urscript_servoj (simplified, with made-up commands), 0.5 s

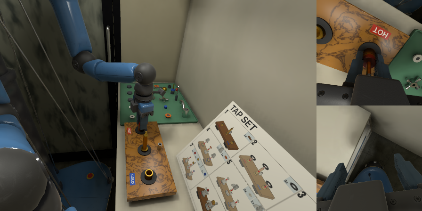R joints 43 -5 121 0 -102 0, 344 -463 132, 18 -16 -97, -68 -73 0, 94. L joints -33 9 96 0 -105 -121, 425 -8 77, 0 0 -100, -43 90 0, 25. Torso joints 792. Base. Camera 433 -507 511, 8 83 -56, 99 -2 11
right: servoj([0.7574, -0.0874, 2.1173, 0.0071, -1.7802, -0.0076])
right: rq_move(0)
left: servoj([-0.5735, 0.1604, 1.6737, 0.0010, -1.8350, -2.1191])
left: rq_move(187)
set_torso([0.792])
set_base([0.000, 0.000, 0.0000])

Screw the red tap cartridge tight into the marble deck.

left: servoj([-0.5738, 0.1603, 1.6724, -0.0002, -1.8339, -2.7099])
left: rq_move(209)
set_base([0.000, 0.000, -0.0001])
